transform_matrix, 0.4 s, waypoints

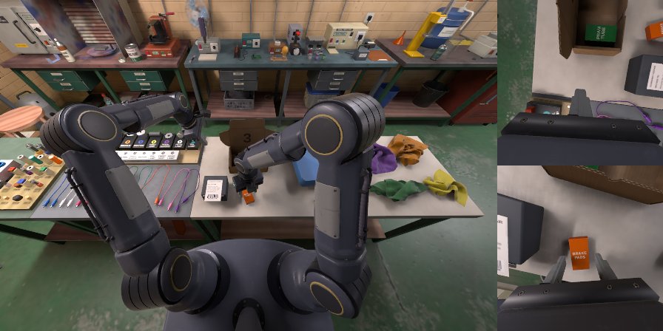R 372 4 45, 0 0 -100, 37 -93 0, 55. L 581 205 130, 7 -26 -96, -100 -4 -7, 0. Base. Head 0 54. Camera 46 1 690, 59 0 -81, 0 -100 0
right matrix: 0.930 0.367 0.000 0.372 0.367 -0.930 0.003 0.004 0.001 -0.003 -1.000 0.045; gripper: 0.055
left matrix: 0.026 -0.997 0.074 0.581 -0.966 -0.044 -0.255 0.205 0.258 -0.065 -0.964 0.130; gripper: 0.000
base: 0.000 0.000 0.000
head: 0.001 0.943

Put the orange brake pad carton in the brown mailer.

right matrix: 0.930 0.368 -0.001 0.370 0.368 -0.930 0.003 0.004 0.001 -0.003 -1.000 0.016
head: -0.001 0.943
